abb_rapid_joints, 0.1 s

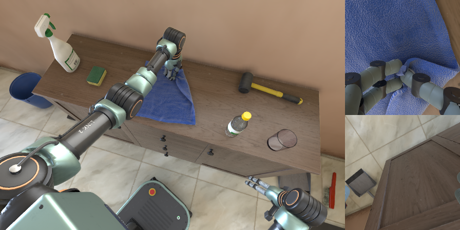R joints 11 8 108 10 -113 -87, 482 -265 19, 12 3 -99, 0 100 3, 126, tips 0 -75 146, 12 74 147, -12 74 147. L joints 56 13 37 6 -95 163, 656 368 33, -2 1 -100, 99 -13 -2, 0, tips 0 6 142, 12 -8 145, -12 -7 144. Torso joints 678. Camera 258 18 782, 29 26 -92, 66 -75 -1
T_ROB_R: MoveAbsJ [11.5,7.9,108.5,10.4,-112.5,-86.5], vmax, fine, tool0;
T_ROB_R: g_MoveTo 126.1;
T_ROB_R: Set_thumb [0.0,-74.9,145.6];
T_ROB_R: Set_index [11.5,73.6,146.7];
T_ROB_R: Set_middle [-11.5,73.6,146.7];
T_ROB_L: MoveAbsJ [56.1,12.5,37.0,6.2,-94.6,162.7], vmax, fine, tool0;
T_ROB_L: g_MoveTo 0.0;
T_ROB_L: Set_thumb [0.0,6.2,142.3];
T_ROB_L: Set_index [11.5,-8.3,144.6];
T_ROB_L: Set_middle [-11.5,-7.1,144.1];
Set_torso [678.0];

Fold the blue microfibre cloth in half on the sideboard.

T_ROB_R: MoveAbsJ [11.4,8.0,108.5,10.4,-112.5,-86.5], vmax, fine, tool0;
T_ROB_L: MoveAbsJ [55.6,13.4,41.2,6.0,-97.5,159.0], vmax, fine, tool0;
T_ROB_L: Set_thumb [0.0,-8.8,134.4];
T_ROB_L: Set_index [11.5,5.7,138.6];
T_ROB_L: Set_middle [-11.5,4.1,138.7];
